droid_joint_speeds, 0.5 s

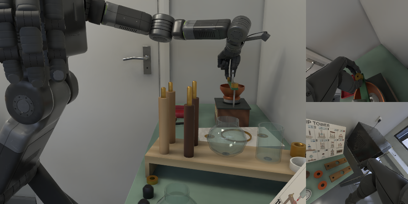R joints 116 102 -96 132 -119 105 -100, 289 -501 348, 0 0 -100, 50 -87 -1, 96, tips 15 -12 123, 21 106 124, 4 106 125, -13 107 122, -28 104 102. L joints 72 22 -68 49 33 -110 114, 589 339 185, -4 5 -100, 12 -99 -5, 15, tips 15 -32 124, 24 -63 125, 5 -63 125, -10 -40 61, -21 -40 56. Torso joints 372. Base. Camera 440 -759 377, -15 95 -26, 99 15 -3

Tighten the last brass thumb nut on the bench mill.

[0.00, 0.00, 0.00, 0.00, 0.00, -0.01, 0.00, 0.00, 0.000, 0.000, 0.000, 0.000, 0.000, 0.000, 0.000, 0.000, 0.000, 0.000, 0.000, 0.000, 0.000, 0.000, 0.000, -0.13, 0.68, -0.12, 1.00, 0.08, 0.93, -1.14, 1.00, -0.002, 0.003, 0.002, 0.000, -0.001, 0.001, 0.002, -0.002, 0.001, 0.000, -0.002, -0.006, -0.001, -0.003, -0.008, 0.001, 0.000, 0.000, 0.000]
